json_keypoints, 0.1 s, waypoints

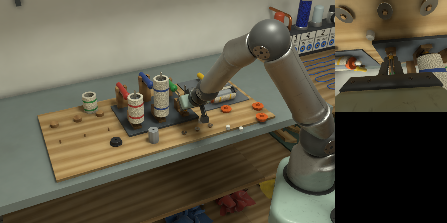R 520 -176 62, 50 -50 -70, 71 71 0, 15. Base. Camera 144 996 825, 30 -79 -54, -94 -35 -1
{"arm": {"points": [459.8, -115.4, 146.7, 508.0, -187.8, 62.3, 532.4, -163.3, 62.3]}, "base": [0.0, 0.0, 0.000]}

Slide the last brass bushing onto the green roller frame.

{"arm": {"points": [459.9, -116.8, 144.7, 510.9, -186.3, 60.0, 530.9, -165.8, 60.1]}}
